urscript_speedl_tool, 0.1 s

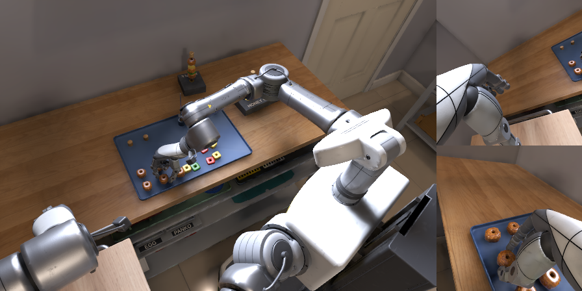R -122 940 551, -12 94 -32, -94 0 33, 17, tips 15 28 134, 16 74 135, 7 48 77, -11 43 70. L -240 643 223, 0 100 0, 69 0 -72, 104, tips 9 10 133, 25 -112 135, 6 -113 135, -11 -113 131. Camera 967, 5 80 59, 100 -6 0

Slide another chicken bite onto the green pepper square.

speedl(in_tool([0.020, -0.007, -0.112, 0.00, 0.00, 0.00]), a=5) # right
rq_move(252) # right
set_thumb([0.000, 0.000, 0.000]) # right
set_index([0.004, -0.010, -0.001]) # right
set_middle([0.001, 0.001, -0.015]) # right
set_ring([0.000, 0.001, -0.019]) # right
speedl(in_tool([0.000, 0.000, 0.000, 0.00, 0.00, 0.00]), a=5) # left
rq_move(0) # left
set_thumb([0.000, 0.000, 0.000]) # left
set_index([0.000, 0.000, 0.000]) # left
set_middle([0.000, 0.000, 0.000]) # left
set_ring([0.000, 0.000, 0.000]) # left
